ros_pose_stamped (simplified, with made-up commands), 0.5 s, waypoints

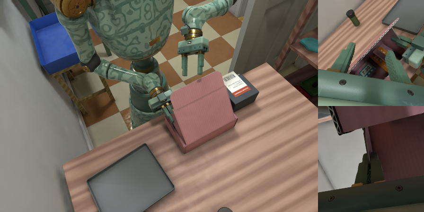R 440 -164 140, 97 -21 -11, 21 98 0, 3. L 404 -27 295, 60 -62 -51, -79 -35 -51, 58. Base. Camera 766 -428 930, -45 28 -85, 65 76 -9
right_pose: {position: {x: 0.4396, y: -0.1637, z: 0.1400}, orientation: {x: 0.082, y: 0.739, z: -0.070, w: 0.665}}
right_gripper: {position: 0.0027}
left_pose: {position: {x: 0.4042, y: -0.0271, z: 0.2949}, orientation: {x: 0.657, y: -0.567, z: 0.495, w: 0.041}}
left_gripper: {position: 0.0578}
base: {forward: 0.0000, left: 0.0000, turn_left: 0.000}

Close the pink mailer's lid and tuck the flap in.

right_pose: {position: {x: 0.4401, y: -0.1652, z: 0.1389}, orientation: {x: 0.085, y: 0.741, z: -0.068, w: 0.663}}
right_gripper: {position: 0.0033}
left_pose: {position: {x: 0.4391, y: -0.0941, z: 0.3221}, orientation: {x: 0.604, y: -0.699, z: 0.383, w: -0.011}}
base: {forward: 0.0001, left: 0.0000, turn_left: 0.000}
